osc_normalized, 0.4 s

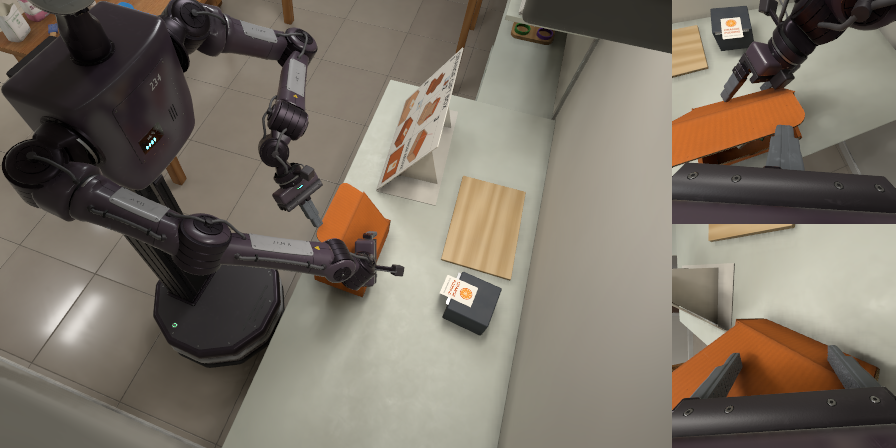R 611 85 898, -1 64 -77, 32 -73 -61, 104. L 465 53 1027, 59 -24 -77, -37 -93 1, 0. Base. Camera 755 -470 1996, -21 47 -86, 92 40 -1

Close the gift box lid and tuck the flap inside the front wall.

[0.000, 0.000, 0.000, 0.000, 0.000, 0.000, -0.89, -0.037, -0.002, -0.175, 0.000, 0.000, 0.000, 1.00, 0.000, 0.000, 0.000]
